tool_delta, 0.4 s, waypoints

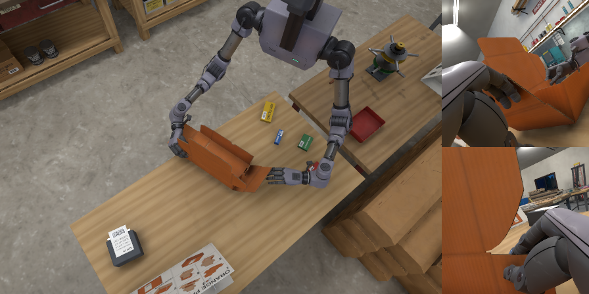R -108 1328 589, 55 47 -68, -57 -38 -73, 0, tips 17 40 123, 21 53 126, 5 49 124, -11 46 121, -28 47 108. L 313 1306 484, -72 68 15, 69 72 5, 59, tips 15 -10 124, 24 -84 125, 5 -84 125, -14 -85 122, -36 -85 110. Base. Camera 2190, 4 90 43, 100 -5 0

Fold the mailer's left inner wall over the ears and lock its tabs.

R497498503499499500500t500535480i497469482m500493496r500499499l499501500 L536462511494494493499t500500500i500500500m500500500r500500500l500500500 B500500500
